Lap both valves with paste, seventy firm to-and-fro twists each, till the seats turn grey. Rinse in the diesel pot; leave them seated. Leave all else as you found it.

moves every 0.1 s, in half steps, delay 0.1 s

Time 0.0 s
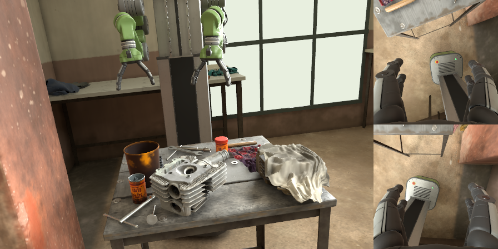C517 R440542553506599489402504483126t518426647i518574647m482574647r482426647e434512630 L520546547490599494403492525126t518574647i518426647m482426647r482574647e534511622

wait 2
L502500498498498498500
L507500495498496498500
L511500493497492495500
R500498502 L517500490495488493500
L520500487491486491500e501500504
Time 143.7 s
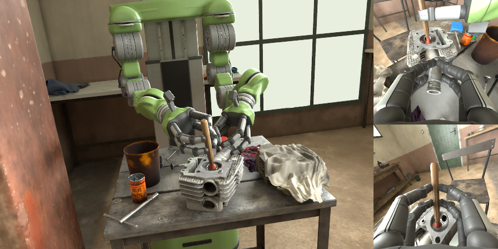C517 R506556403552522418416530454007t519489646i518512645m482513645r482489645e447545527 L519573434452556432418500558000t519507646i518494646m482477647r482520647e538563549

R512504502505552519500
R508502501506554517500
R506502501504546515500
R506502501503534510500
R504502501501524506500
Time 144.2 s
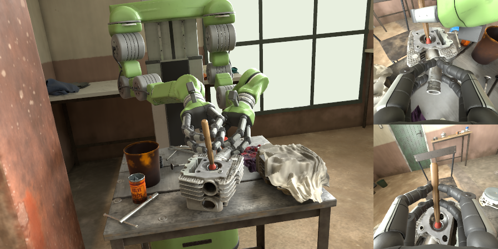C517 R507556403514531406402517491007t519488646i518512646m482513645r482490645e458542526 L519574434452556432418500558000t519507646i518494646m482477647r482520647e538563549

R502502502500514502500
R502502502
hold
hold
hold
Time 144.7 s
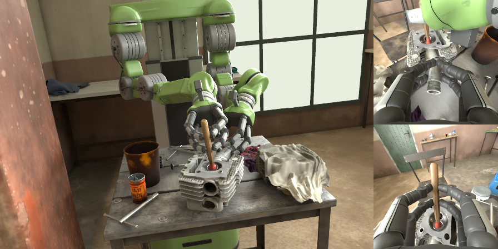C517 R507556403499532405401512505007t519488646i518512645m482513645r482490645e462542524 L519574434452556432418500558000t519507646i518494646m482477647r482520647e538563549

hold
R502502500498496498500
R500502502499488494500e485514506
R498504502497478490500
R498504502496468485500
R498506502494460483500
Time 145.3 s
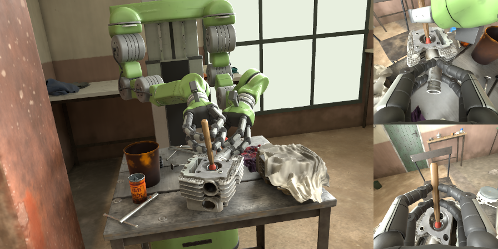C517 R507556403512531406402516493007t519488646i518511645m482513645r482490645e458543525 L519574434452556432418500558000t519507646i518494646m482477647r482520647e538564549

R495506503495454481500
R494506501495456481500
R494506499495460481500
R496506499495462481500
R496506499495456481500
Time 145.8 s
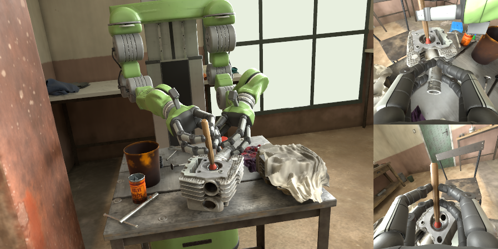C517 R507556403551522417415530456007t519488646i518511645m482513645r482489646e448543527 L519574434452556432418500558000t519507646i518494646m482477647r482520647e538564549

R496506499495450479500
R498504502493452481500
R498504502494458483500
R500502502496470487500
R500502502497480490500
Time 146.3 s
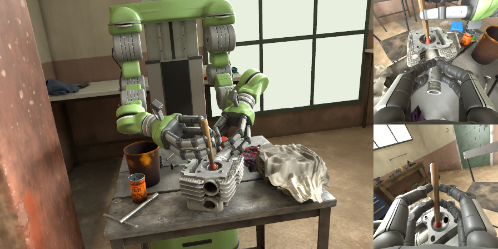C517 R506556403581509442444538426007t519488646i518511645m482513645r482489646e443553516 L519574434452556432418500557000t519507646i518494646m482477647r482520647e538564549

R501502504499494496500
R503500505502506502500
R507500505503518506500
R507502505505530511500
R507502507506540515500
